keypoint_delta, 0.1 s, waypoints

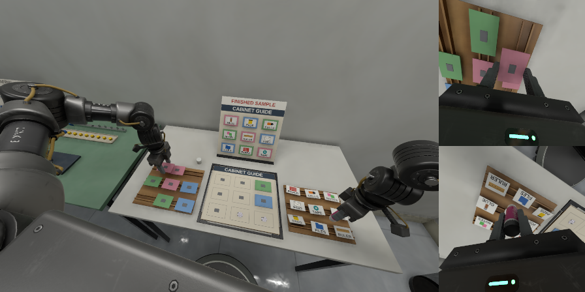R 417 535 176, 0 100 0, -87 0 -49, 25. L -260 587 416, 1 100 0, 18 0 98, 51. Base. Head 16 47. Camera 639, 0 73 68, 100 0 0

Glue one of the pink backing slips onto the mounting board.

R501500500478499489521499513 L556500474497501494499500503 B500500500 E501499
